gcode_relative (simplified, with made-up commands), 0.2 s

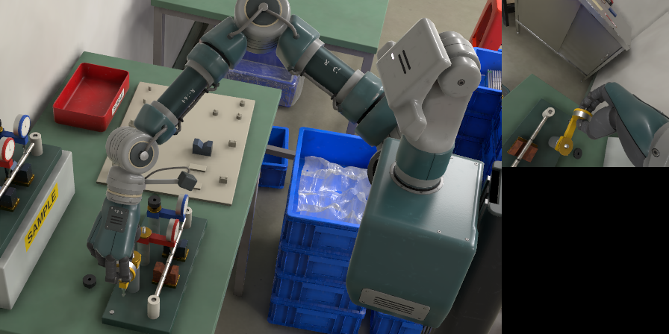R 488 91 141, 3 -7 -100, -11 99 -7, 11, tips 16 33 124, 24 58 125, 6 59 125, -10 43 56, -22 41 51. Base. Camera 115 884 1183, 16 -73 -67, -95 -29 10

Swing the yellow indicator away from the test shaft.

G91 G1 X-0.1 Y0.0 Z-4.8 A0.0 B0.0 C0.0 S0.0
